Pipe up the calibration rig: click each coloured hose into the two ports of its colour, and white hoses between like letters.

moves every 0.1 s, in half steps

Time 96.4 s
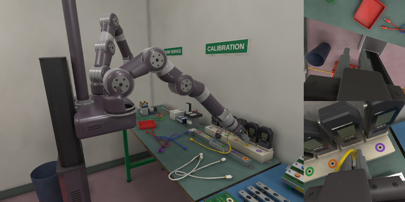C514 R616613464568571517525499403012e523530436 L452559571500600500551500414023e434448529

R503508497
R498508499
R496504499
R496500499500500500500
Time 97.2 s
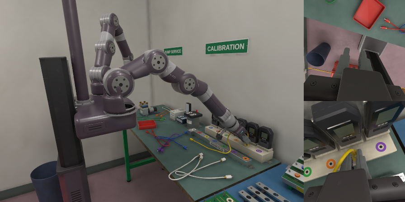C514 R616616464567573517525500403012e527529436 L452559571500600500551500414023e434448529

R499506497501502496500
R497508497
R495514496499500502500
R495524496498500506500
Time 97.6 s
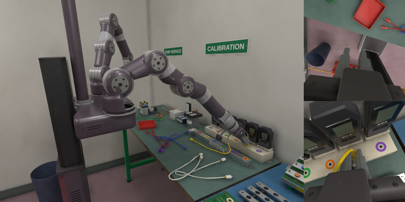C514 R616616463568572516524500403012e526532436 L452559571500600500551500414023e434448529

R493532496
R491538495499500508500
R494538494
R492540493498500508500
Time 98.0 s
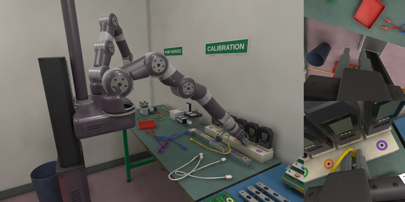C514 R616618463567572517524500403012e527533436 L451559571500600500551500414023e435449529

R492536493498500508500
R492534493
R493526496498500508500
R495514496499500504500
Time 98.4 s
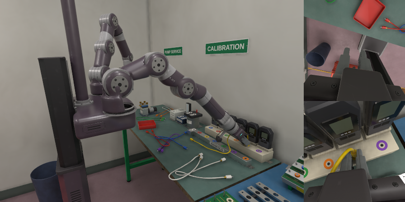C514 R616618464568572516524500403012e526534436 L452560571500600500551500414023e435449529

R499504497500500500500
R499496497501500498500
R501494498
hold
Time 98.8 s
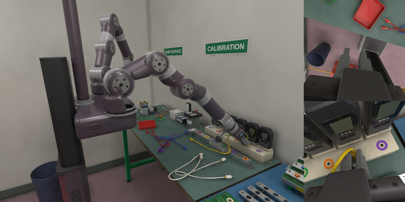C514 R616618464568572517524500403012e525534436 L452559571500600500551500414023e434449529

hold
hold
R501494498501500498511
hold
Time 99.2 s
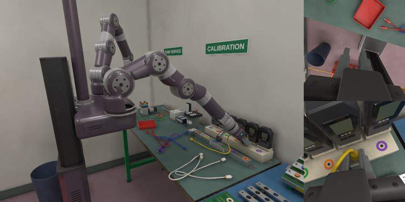C514 R616618463568571517524500403023e525533436 L452559571500600500551500414023e434448528

hold
R496500499
R494496498
R477478494
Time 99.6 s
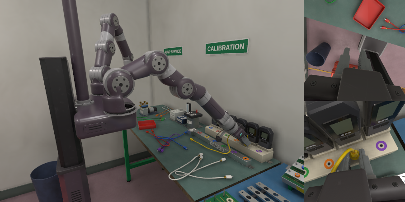C514 R615617463568571517524500403023e524533436 L452559571500600500551500414023e434448529

R458456488501502503500
R449444488506512515500
R445438488512522529500
R449448494513524532500
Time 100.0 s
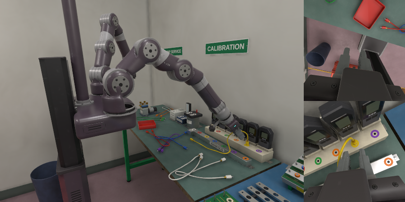C514 R605605461560578515513508401023e522515436 L452559571500600500551500414023e434448529

R457472503510520527500
R463490511507518523500
R464496513507516523500
R463494515508516521500
